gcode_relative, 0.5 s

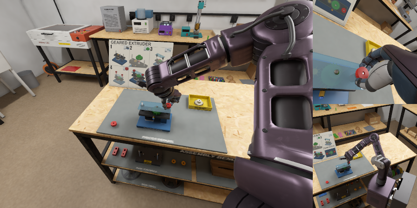R 471 -240 130, 0 1 -100, 49 -87 0, 21, tips 13 23 104, 20 57 105, 5 58 105, -9 36 47, -18 35 43. Base. Head -24 42. Camera 128 -36 492, 68 -30 -67, -40 -92 0

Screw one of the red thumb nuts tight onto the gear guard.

G91 G1 X0.5 Y-0.9 Z0.5 A0.3 B0.0 C21.6 S31.7
M100 (thumb) -3.7 -19.5 4.2
M100 (index) 1.5 13.1 2.1
M100 (middle) 0.4 13.5 2.6
